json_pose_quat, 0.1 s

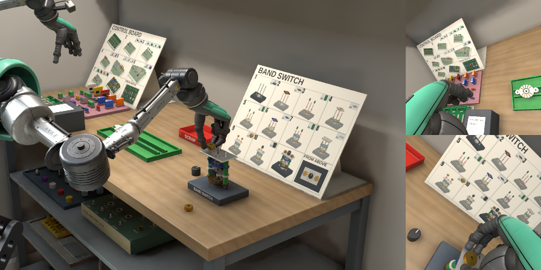R 350 -615 975, -1 1 -100, 86 -50 -1, 21, tips 17 30 124, 24 65 125, 6 67 125, -10 40 62, -21 39 55. L 506 -67 1128, 0 0 -100, -100 0 0, 96, tips 15 12 123, 21 -106 124, 4 -106 125, -13 -107 122, -28 -104 102. Base. Camera -989 -1151 1525, 87 36 -34, 39 -92 1
{"right": {"position": [0.350, -0.615, 0.975], "rotation": [0.005, -0.867, -0.499, 0.003], "gripper": 0.021, "thumb": [0.017, 0.030, 0.124], "index": [0.024, 0.065, 0.125], "middle": [0.006, 0.067, 0.125], "ring": [-0.010, 0.040, 0.062], "little": [-0.021, 0.039, 0.055]}, "left": {"position": [0.506, -0.067, 1.128], "rotation": [0.000, 0.707, -0.707, 0.000], "gripper": 0.096, "thumb": [0.015, 0.012, 0.123], "index": [0.021, -0.106, 0.124], "middle": [0.004, -0.106, 0.125], "ring": [-0.013, -0.107, 0.122], "little": [-0.028, -0.104, 0.102]}, "base": [0.000, 0.000, 0.000]}

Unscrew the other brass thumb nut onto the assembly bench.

{"right": {"position": [0.351, -0.616, 0.974], "rotation": [0.002, -0.964, -0.266, 0.002], "gripper": 0.015, "thumb": [0.015, 0.033, 0.125], "index": [0.024, 0.062, 0.126], "middle": [0.007, 0.063, 0.126], "ring": [-0.010, 0.040, 0.066], "little": [-0.021, 0.039, 0.059]}, "left": {"position": [0.506, -0.067, 1.127]}}
